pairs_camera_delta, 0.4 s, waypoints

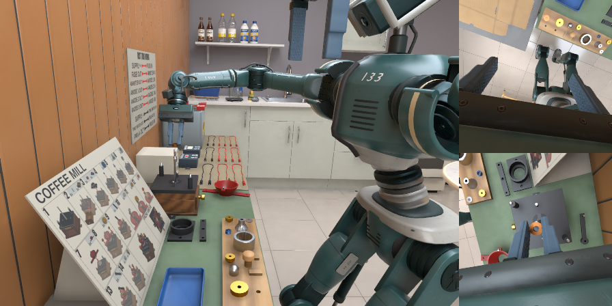R -178 -37 1023, -2 98 -20, -100 -2 -3, 19. L 112 -140 429, -3 96 26, -16 -27 95, 110. Base. Camera 1224, 3 -96 -26

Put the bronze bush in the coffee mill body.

R: position x=-1 y=+18 z=-4 rotation rx=+0.1 ry=+0.0 rz=+0.1 grip=-19 | L: position x=+0 y=+0 z=+0
